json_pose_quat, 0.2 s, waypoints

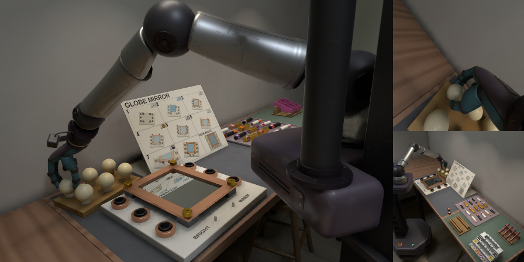R 429 617 62, 0 0 -100, 58 82 0, 42, tips 15 16 125, 24 74 126, 7 74 126, -10 40 65, -21 39 60. Base. Camera -377 409 436, 93 -22 -31, -25 -97 -6
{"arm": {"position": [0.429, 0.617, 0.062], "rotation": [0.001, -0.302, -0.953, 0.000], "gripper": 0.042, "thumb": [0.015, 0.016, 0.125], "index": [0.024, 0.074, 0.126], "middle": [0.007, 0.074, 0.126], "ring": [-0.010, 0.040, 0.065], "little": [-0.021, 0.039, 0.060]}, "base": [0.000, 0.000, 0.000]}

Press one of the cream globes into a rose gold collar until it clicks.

{"arm": {"position": [0.429, 0.617, 0.069], "gripper": 0.025, "thumb": [0.016, 0.038, 0.120], "index": [0.023, 0.064, 0.124], "middle": [0.006, 0.064, 0.123], "ring": [-0.010, 0.040, 0.061], "little": [-0.021, 0.039, 0.057]}, "base": [0.000, -0.001, 0.000]}
